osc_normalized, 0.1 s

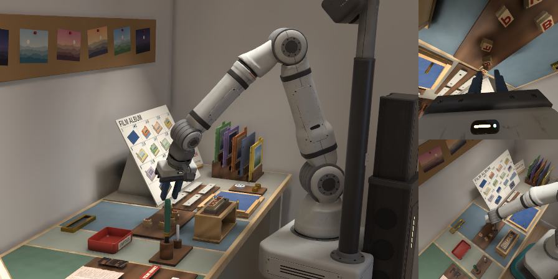R 461 200 68, 38 -22 -90, 51 86 0, 27. Camera -505 1648 581, 49 -85 -19, -86 -51 4

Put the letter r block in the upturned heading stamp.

[-0.003, 0.000, -0.038, 0.000, 0.000, 0.000, 0.52]
